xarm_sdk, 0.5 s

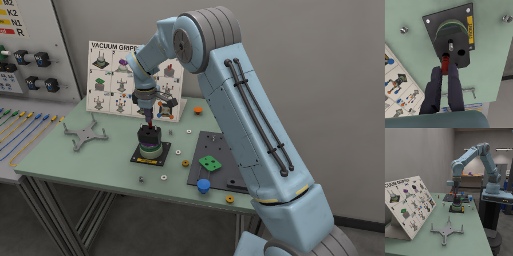R 584 -275 152, 0 1 -100, -28 96 1, 11. Base. Camera 149 261 651, 35 -70 -62, -89 -46 2
arm.set_servo_cartesian([583.7, -275.2, 151.6, 179.4, 0.4, -163.6])
arm.set_gripper_position(124)
base.move(0.0, 0.0, 0.0)

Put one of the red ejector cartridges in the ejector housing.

arm.set_servo_cartesian([583.6, -274.8, 127.9, 179.4, 0.9, -163.6])
arm.set_gripper_position(70)
